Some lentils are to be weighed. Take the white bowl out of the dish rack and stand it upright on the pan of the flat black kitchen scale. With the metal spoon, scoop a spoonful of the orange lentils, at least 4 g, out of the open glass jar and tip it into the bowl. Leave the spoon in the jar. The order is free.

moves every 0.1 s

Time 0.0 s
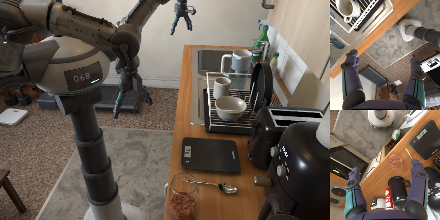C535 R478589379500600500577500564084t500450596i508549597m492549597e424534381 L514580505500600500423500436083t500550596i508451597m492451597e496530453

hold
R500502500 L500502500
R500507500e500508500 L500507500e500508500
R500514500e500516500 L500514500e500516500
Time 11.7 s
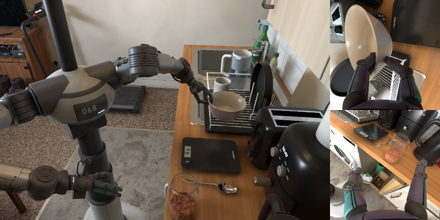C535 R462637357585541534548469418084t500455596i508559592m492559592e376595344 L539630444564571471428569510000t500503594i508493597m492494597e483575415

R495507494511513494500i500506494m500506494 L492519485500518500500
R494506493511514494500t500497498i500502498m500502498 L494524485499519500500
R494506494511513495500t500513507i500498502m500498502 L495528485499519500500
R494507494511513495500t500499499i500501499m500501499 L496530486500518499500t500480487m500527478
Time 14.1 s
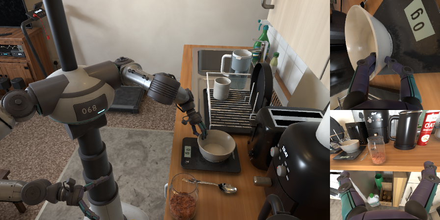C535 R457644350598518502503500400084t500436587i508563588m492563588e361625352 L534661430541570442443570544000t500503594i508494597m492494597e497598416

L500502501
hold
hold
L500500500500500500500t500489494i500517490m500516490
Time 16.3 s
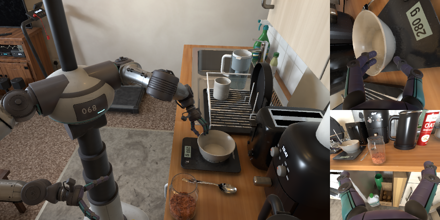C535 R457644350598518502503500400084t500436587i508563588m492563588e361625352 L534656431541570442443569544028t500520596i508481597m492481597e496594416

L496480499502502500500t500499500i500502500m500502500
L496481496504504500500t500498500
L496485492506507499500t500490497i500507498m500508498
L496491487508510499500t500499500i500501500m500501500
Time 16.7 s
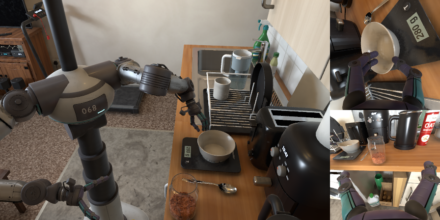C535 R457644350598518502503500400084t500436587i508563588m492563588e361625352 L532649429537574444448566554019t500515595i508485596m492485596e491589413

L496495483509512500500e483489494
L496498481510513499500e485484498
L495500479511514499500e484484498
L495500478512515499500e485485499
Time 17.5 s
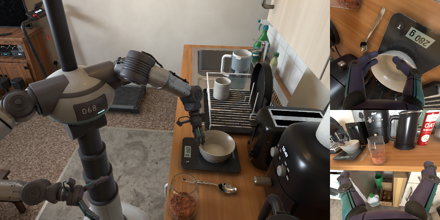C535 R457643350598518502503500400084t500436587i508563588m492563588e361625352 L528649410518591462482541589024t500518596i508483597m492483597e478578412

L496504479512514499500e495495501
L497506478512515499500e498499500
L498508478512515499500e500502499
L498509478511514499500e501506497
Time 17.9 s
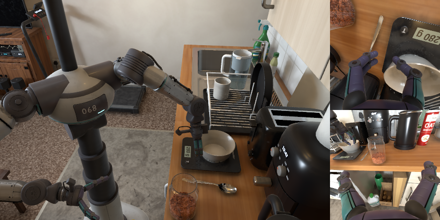C535 R457644350598518502503500400084t500436587i508563588m492563588e361625352 L526652401512596476503524597024t500518596i508483597m492483597e477577412

L498509478511514499500e501508496
L498509479511514499500e501512494
L498509481511513499500e500514493
L497508483510511500500e501512495
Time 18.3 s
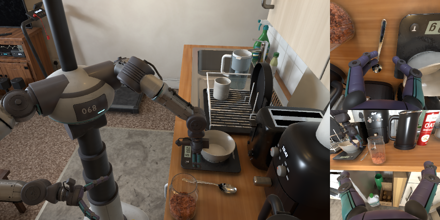C535 R457644350598518502503500400084t500436587i508563588m492563588e361625352 L526656392510599490523507597024t500518596i508483597m492483597e477582409

L498506486508509500500e502510497
L499504491505506499500e502507498
L499503495503504500500e502504499
L500501498
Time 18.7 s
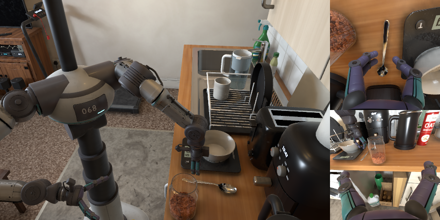C535 R457643350598518502503500400084t500436587i508563588m492563588e361625352 L525658388510599497531500595024t500518596i508483597m492483597e478585408

hold
hold
hold
L500502500
L500506500
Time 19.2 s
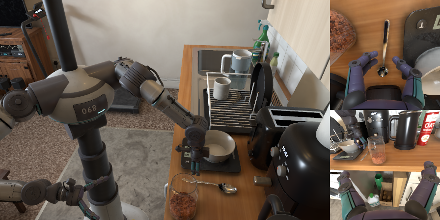C535 R457644350598518502503500400084t500436587i508563588m492563588e361625352 L525659388510599497532500595024t500518596i508483597m492483597e478586408

L500511500e507502502
L500515500e511504503
L501517500e511506503
L501519500500501499500e511509502
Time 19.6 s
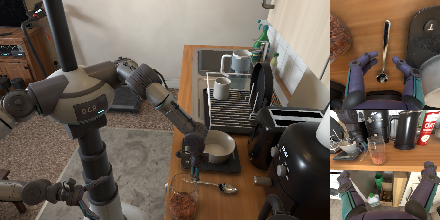C535 R457644350598518502503500400084t500436587i508563588m492563588e361625352 L525666388510599497532500595024t500518596i508483597m492483597e482588409

L501518500e510509502
L501515500500500500500
L501511500
L500508500
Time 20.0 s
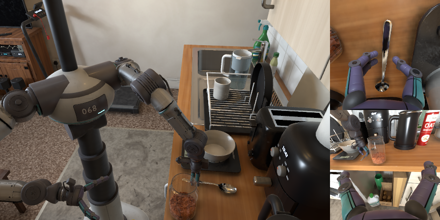C535 R457644350598518502503500400084t500436587i508563588m492563588e361625352 L526672388510599497532500595024t500518596i508483597m492483597e485592409

L500505500
L500503500
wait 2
Lt500499500i500501500m500502500
Lt500496500i500504500m500505500
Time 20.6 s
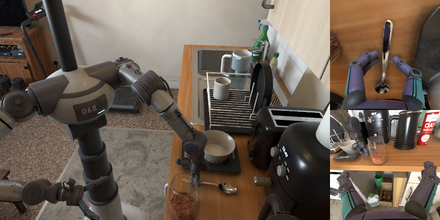C535 R457644350598518502503500400084t500436587i508563588m492563588e361625352 L526673388510599497532500595023t500518596i508483597m492484597e486593409

hold
Lt500496500i500504500m500505500
Lt500496500i500505500m500505500
Lt500496500m500505500
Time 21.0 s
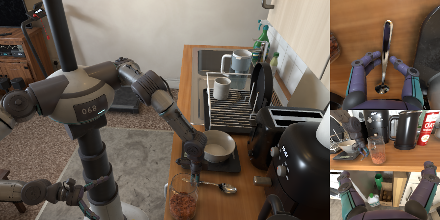C535 R457644350598518502503500400084t500436587i508563588m492563588e361625352 L526673388510599497532500595013t500513596i508488597m492490597e486593409

Lt500496500i500505500m500505500
Lt500496500i500505500m500505500
Lt500496500i500505500m500503500
Lt500499500i500501500m500502499
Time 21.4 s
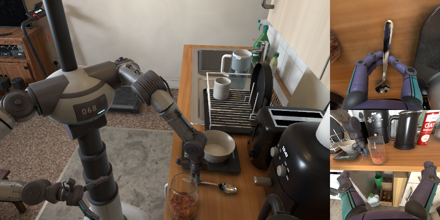C535 R457644350598518502503500400084t500436587i508563588m492563588e361625352 L526673388510599497532500595007t500511596i508492597m492492598e486593409

Lt500495498i500503498m500505498
Lt500493497i500505498m500506497
Li500505498
Lt500493497i500506498m500507497
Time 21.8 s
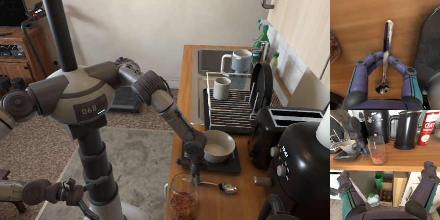C535 R457644350598518502503500400084t500436587i508563588m492563588e361625352 L526673388510599497532500595006t500510596i508492597m492493597e486593409

Lm500506498
hold
hold
L498500500500499500500
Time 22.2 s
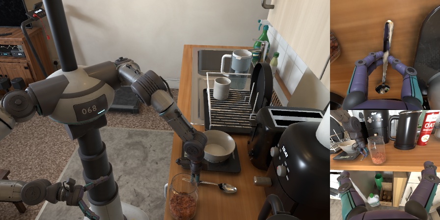C535 R457644350598518502503500400084t500436587i508563588m492563588e361625352 L526673388510599497532500595006t500510596i508492597m492493597e486593409

L496500500500498500500
L492500500500496500500
L488500500500495500500e496493500
L485500501500493500500e496490501
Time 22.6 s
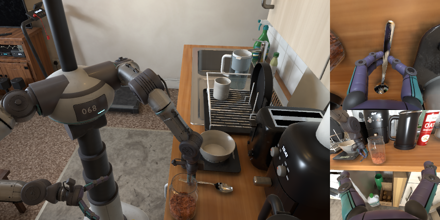C535 R457644350598518502503500400084t500436587i508563588m492563588e361625352 L522673388510599497526500597006t500510596i508492597m492493597e484591409

L484500501500492500500e493492499
L483500500500492500500e492494498
L482500500500492500500e491494498
L482500500500492500500e492495498
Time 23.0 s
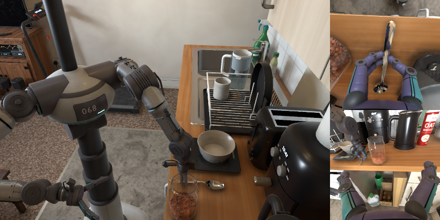C535 R457644350598518502503500400084t500436587i508563588m492563588e361625352 L514673388511599499513500599006t500510596i508493596m492493597e481588408

L483500500500492500500e493494499
L483500500499492500500e493493500
L483501500499492500500e492495499
L482501501500492501500e492496499
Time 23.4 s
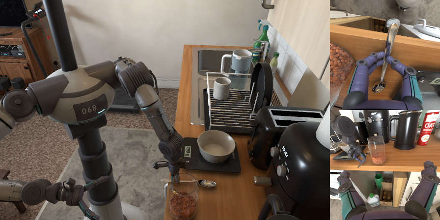C535 R457644351598518502503500400084t500436587i508563588m492563588e361625352 L507673388511599499501501600002t500507595i508494596m492494597e477585408

L483501501500492501500e492497499
L485501500500493500500e492498498
L487500500500494500500e492498498
L491500500500496500500m500505498e495499499
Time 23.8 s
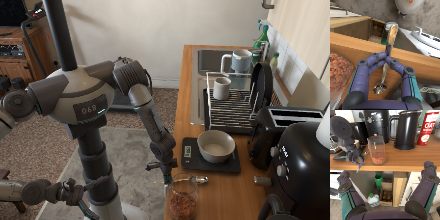C535 R457644350598518502503500400084t500436587i508563588m492563588e361625352 L500673388510599501491500600000t500505594i508497595m492497596e473584407

L494500500500497500500e498499500
Lt500498500i500501500m500503499e500500500
Lt500504503i500497502m500498502
L500500500t500500503i500501502m500501502
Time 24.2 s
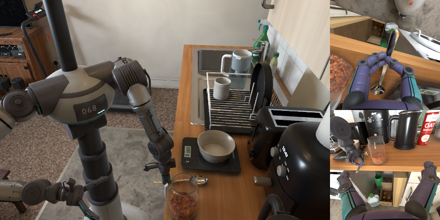C535 R457644350598518502503500400084t500436587i508563588m492563588e361625352 L499673388510599501489500599000t500505595i508496596m492497596e473583407

Lt500499502i500502501m500501501
Lt500497501
Lt500499500i500499500m500499500
Lt500505500i500494500m500493500
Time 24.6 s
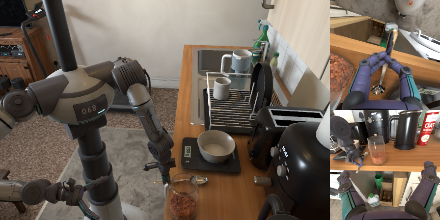C535 R457644351598518502503500400084t500436587i508563588m492563588e361625352 L499673388510599501489500599000t500504596i508497597m492497597e473583407

Lt500512500i500487500m500487500
Lt500515500i500486500m500486500
Lt500514500
Lt500507500
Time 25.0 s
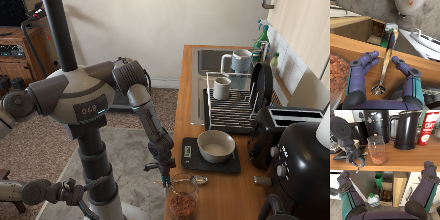C535 R457644350598518502503500400084t500436587i508563588m492563588e361625352 L499673388510599501489500599023t500518596i508484597m492484597e473583407

Lt500502500
hold
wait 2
L499497500
L498493500
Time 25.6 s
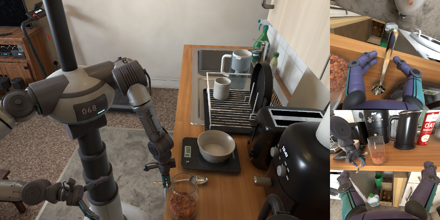C535 R457644350598518502503500400084t500436587i508563588m492563588e361625352 L499673388510599501489500599026t500519596i508482597m492482597e473583407

L496490501499500500500
L495489502497501500500e503487507
L495490502493501499500e509484510
L495493503489501499500
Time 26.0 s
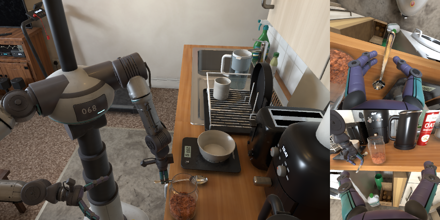C535 R457644350598518502503500400084t500436587i508563588m492563588e361625352 L497669388511599497490504599026t500519596i508482597m492482597e474578410

L495497505486502499500
L495500506484502498500
L495502506483502498500
L495503506483502499500
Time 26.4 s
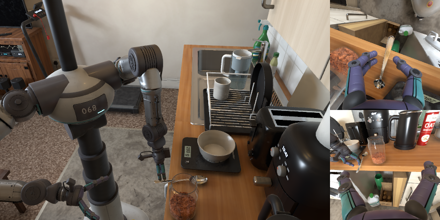C535 R457644350598518503503500400084t500436587i508563588m492563588e361625352 L495668390513595472493529595026t500519596i508482597m492482597e486574418

L495502506483502498500
L495502506483502498500
L496502505482502498500
L496503505482502498500
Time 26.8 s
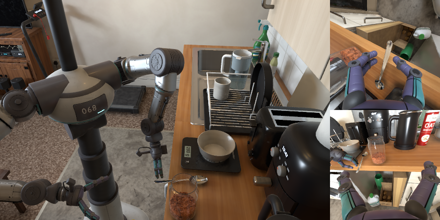C535 R457644350598518503503500400084t500436587i508563588m492563588e361625352 L493669392514586451497550586026t500519596i508482597m492482597e501581426

L496503505483502498500
L496503505483502498500
L496503505482502499500
L497504504482502499500
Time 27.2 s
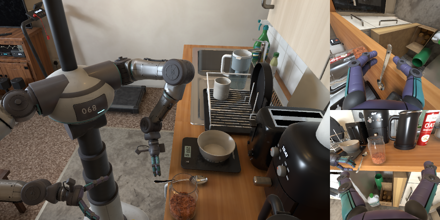C535 R457644350598518502503500400084t500436587i508563588m492563588e361625352 L491670394515567427501574567026t500519596i508482597m492482597e510592432

L499506502483502498500
L500507501483502498500
L500507501482502498500
L500507500482502498500
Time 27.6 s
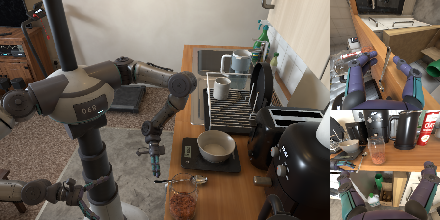C535 R457644350598518502503500400084t500436587i508563588m492563588e361625352 L491673394514548413505587549026t500519596i508482597m492482597e513606436

L500507500483502498500
L500507500483502498500
L500506500485502498500
L500506500487502499500
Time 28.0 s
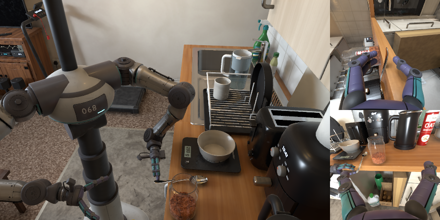C535 R457644350598518502503500400084t500436587i508563588m492563588e361625352 L491675394512523403509597524026t500519596i508482597m492482597e512618438

L500504500491502499500
L500502500494501499500
hold
hold
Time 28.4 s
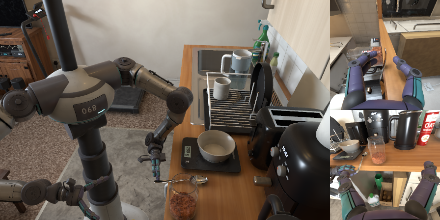C535 R457644350598518502503500400084t500436587i508563588m492563588e361625352 L491677394511510401511599511026t500519596i508482597m492482597e511623438

L500500500
L501501498
L503501496
L504500494
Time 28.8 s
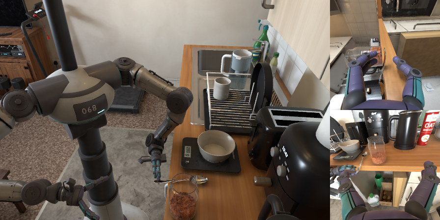C535 R457644350598518502503500400084t500436587i508563588m492563588e361625352 L492677393511510401511599511026t500519596i508482597m492482597e511623438

L504500493
L504500494500501501500
L503500496
L502500497
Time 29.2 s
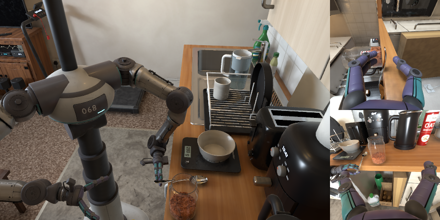C535 R457644350598518502503500400084t500436587i508563588m492563588e361625352 L493677391510510401510599511026t500519596i508482597m492482597e511622437

hold
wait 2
Lt500496500i500504500m500505500
Lt500495500i500505500m500506500
Lt500495500i500505500m500506500
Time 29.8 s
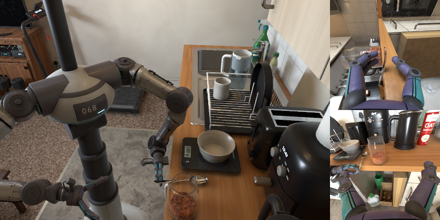C535 R457644350598518502503500400084t500436587i508563588m492563588e361625352 L493677390510510401510599511022t500517596i508483597m492484597e511622437

Lt500495500i500505500m500506500
Lt500495500i500505500m500506500
Lt500495500i500505500m500506500
Lt500495500i500505500m500506499
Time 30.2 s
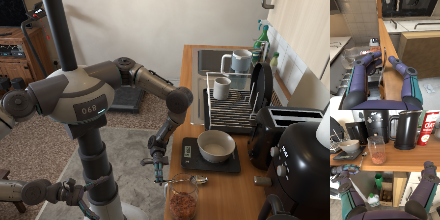C535 R457644350598518502503500400084t500436587i508563588m492563588e361625352 L493677390510510401510599511009t500511596i508490597m492492597e511622437

Lt500495500i500505500m500507499
Lt500495500i500505500
Lt500495500i500506500m500501500
Lt500497498i500503498m500504498
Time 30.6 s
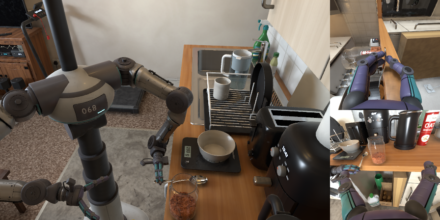C535 R457644351598518502503500400084t500436587i508563588m492563588e361625352 L493677390510510401510599511001t500506597i508494598m492495598e511622437

Lt500490494i500508496m500510495
Lt500484489i500513492m500515491
Lt500483489i500514492m500516491
Lt500484490
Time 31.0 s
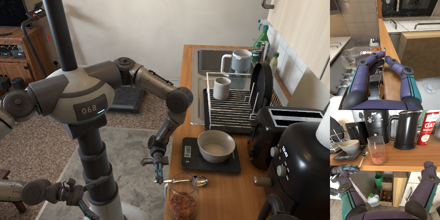C535 R457644350598518502503500400084t500436587i508563588m492563588e361625352 L493677390510510401510599511000t500504595i508495596m492496597e511622437

L500499500
L500498500i500513493e502500504
L500495501
L500492501
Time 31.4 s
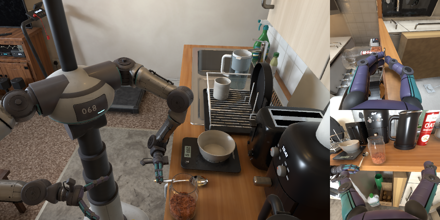C535 R457644350598518502503500400084t500436587i508563588m492563588e361625352 L493676390510510401510599511000t500504595i508495596m492496597e512621438

L500488500
L500484500
L500480500
L500476501
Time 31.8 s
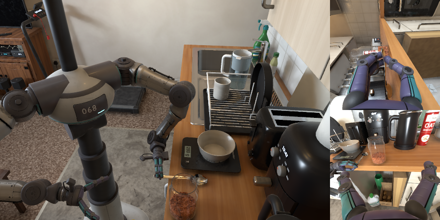C535 R457644350598518502503500400084t500436587i508563588m492563588e361625352 L493669390510510401510599511000t500504595i508494597m492497596e513615439

L499474502500502501500i500516492m500513493
L498473504500505502500
L498473507499507502500
L496473509499509503500
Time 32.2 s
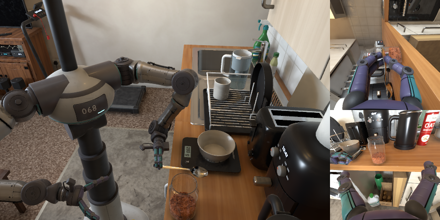C535 R457644350598518502503500400084t500436587i508563588m492563588e361625352 L493658392503510401508599511000t500504595i508494597m492497596e516604443

L495474510500511504500
L495474512500513505500
L495474513499514505500
L495474513499514505500
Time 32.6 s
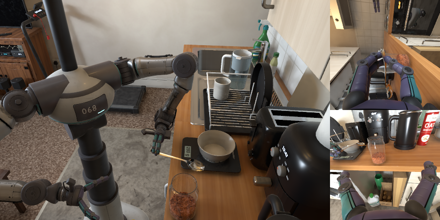C535 R457644350598518502503500400084t500436587i508563588m492563588e361625352 L490646397484509402503600509000t500504595i508494597m492497596e516591450

R501500501 L495474512499515505500
R504501502 L494474512499515505500
R509503504 L494474513500514505500
R514505505 L495474513500514505500t500485491i500516490
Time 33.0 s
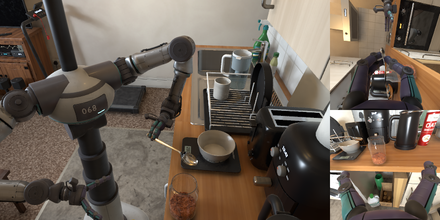C535 R459644351598518503503500400084t500436587i508563588m492563588e363627352 L487635403462507408497600508000t500504595i508494597m492497596e512578455

R519507507 L495475512499514505500
R523508509 L494474512499515506500
R527510511 L494474513499515506500
R529511512 L495474513499514505500
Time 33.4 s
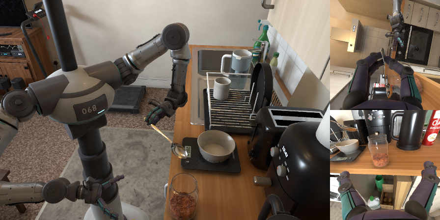C535 R470648355598518503503500400084t500436587i508563588m492563588e372634352 L485623409442502419490599509000t500504595i508494596m492497596e506569457

R529510511 L495475512500514505500
R528510510 L494476511500514505500
R525509510 L495478510499512505500
R520507509 L496481509499510504500
